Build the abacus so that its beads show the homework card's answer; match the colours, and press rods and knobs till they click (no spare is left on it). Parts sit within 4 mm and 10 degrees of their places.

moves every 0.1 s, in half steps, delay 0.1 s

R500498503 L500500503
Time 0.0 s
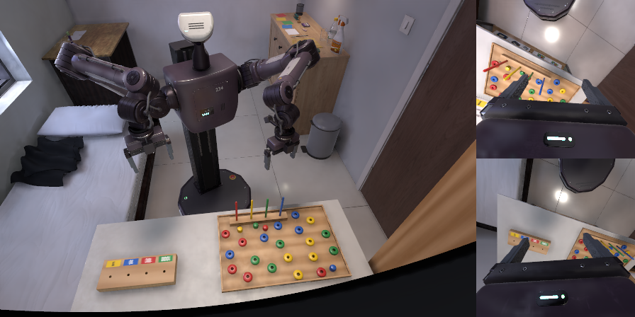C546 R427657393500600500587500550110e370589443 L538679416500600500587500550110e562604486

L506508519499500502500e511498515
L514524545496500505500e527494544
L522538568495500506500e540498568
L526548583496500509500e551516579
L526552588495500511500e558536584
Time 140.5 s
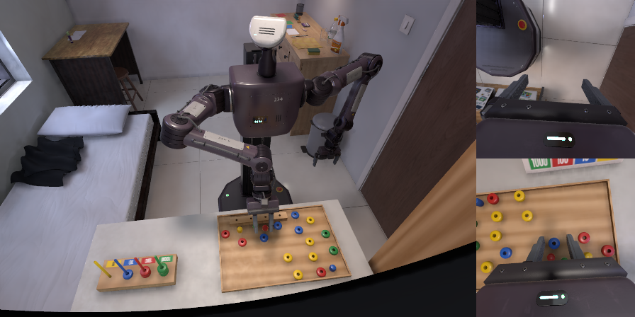C546 R522721364505587450401499489044e451630402 L621770496500600500599500512110e646633526

R500536503
R498518503
hold
R499498502
hold
hold
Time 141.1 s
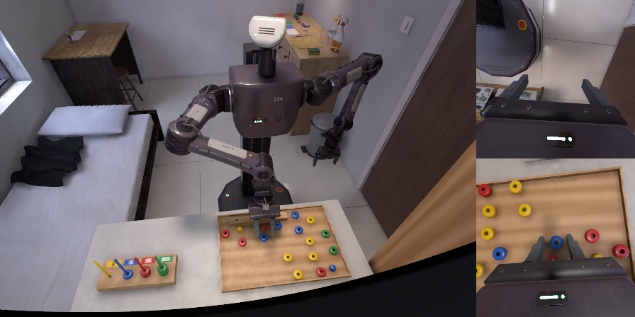C546 R523726364505586450401500489044e452633401 L621769497500600500599500513110e646633526

hold
R496500502
R494500501
hold
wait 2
R499518502
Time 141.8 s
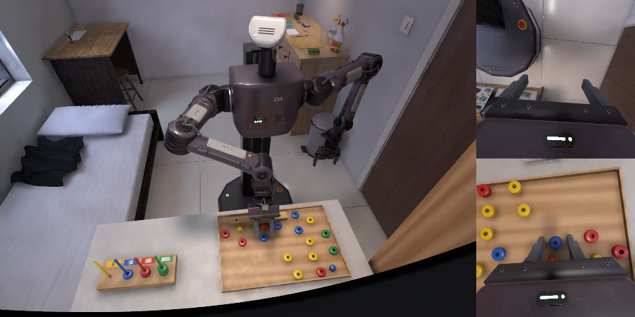C546 R522726364505586450401500489044e452633401 L621769496500600500599500512110e646633526

R499536502501500498500
R497538500
R497526500
R499512502
hold
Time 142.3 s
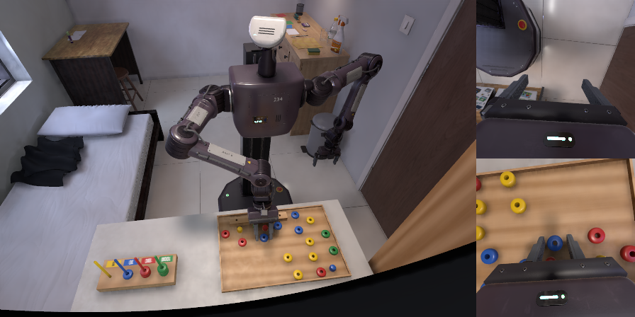C546 R522734364505587451401500489044e452638401 L621769496500600500599500512110e646633526

hold
R499500502500500500460
R499500502500500500460
R499498502500500500460
hold
R499498502500500500466
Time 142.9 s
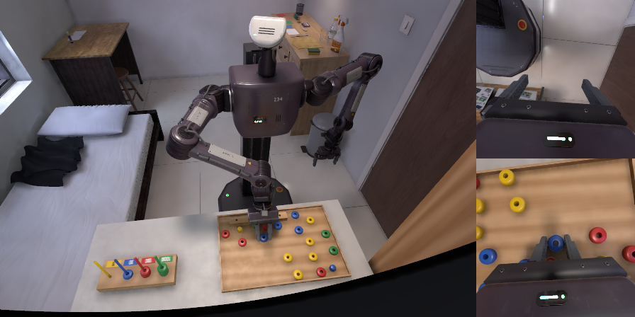C546 R522734364505587451401500489033e453638401 L621769496500600500599500513110e646633526

hold
R497494500
R488468499
R478440496
R458426490e452456522
R436426483e434454534
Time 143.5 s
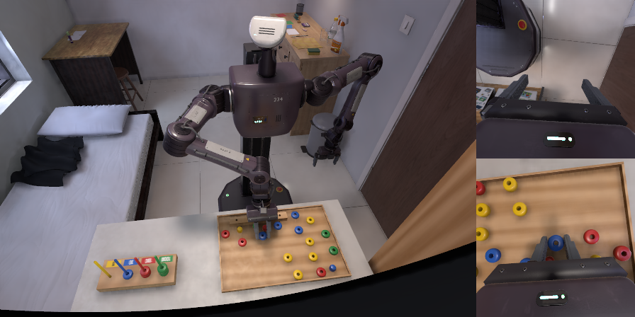C546 R520727363505587451401500489033e449634402 L621769496500600500599500512110e646633526

R419434479
R410446474
R406454474
R403458474
R401460473
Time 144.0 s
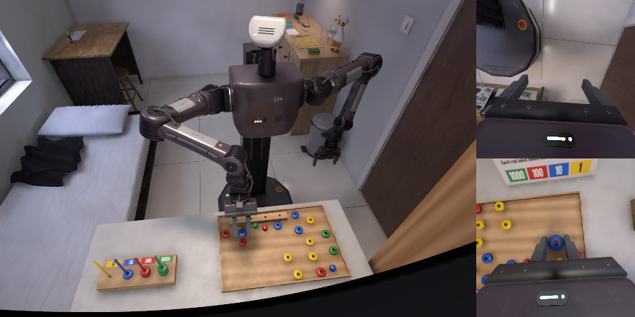C546 R496709356505587451401500489033e424627417 L620769496500600500599500513110e646633526

R402462471e442502557
R404464472e451502554
R404462472500502500500e455508552
R401462473e464508546
R403462474
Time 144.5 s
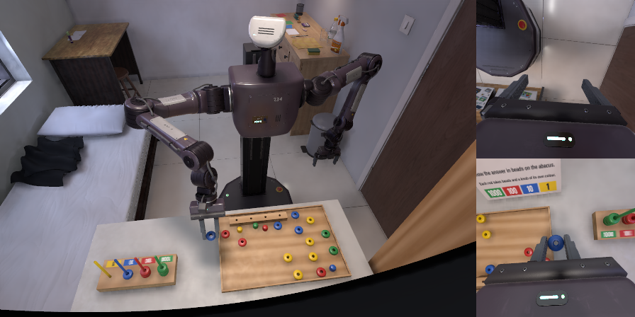C546 R469699347505587451401500490033e410629432 L620769497500600500599500512110e646633526

R404462472
R404462472
R401464473
R401464473
R401466473
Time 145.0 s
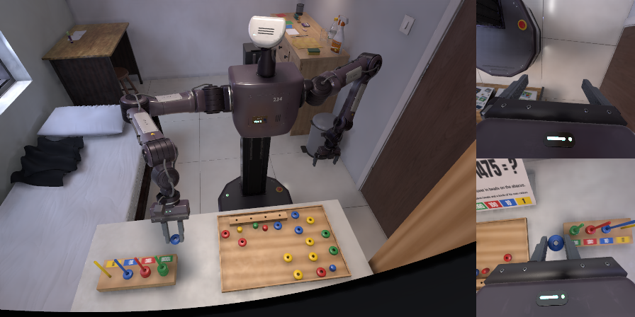C546 R442689339505587451401500490033e405631440 L620769496500600500599500512110e646633526

R401468473e500492503
R402474471e504488498
R402480471499502502500e508488489
R401494473
R408508473
